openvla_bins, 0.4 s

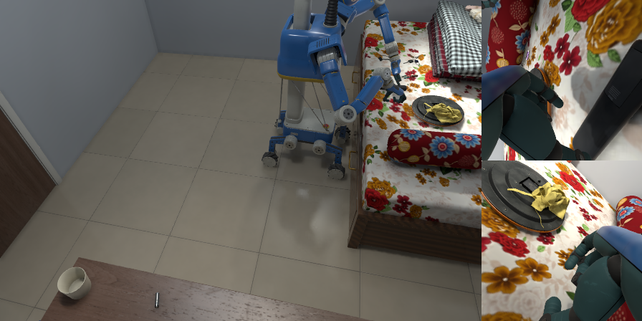R 884 -333 1984, 6 68 73, 96 16 -23, 27, tips 17 18 106, 16 76 107, 6 44 74. L 1050 -528 2270, 51 64 57, 18 -73 66, 46, tips 15 -5 124, 15 -88 126, 6 -44 74. Base. Camera 1429, -6 -68 -73

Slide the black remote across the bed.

128 127 128 128 128 128 72 128 128 128 128 128 128 128 128 128 135 150 151 128 129 128 122 128 128 128 128 128 128 128 128 128 128 128 128
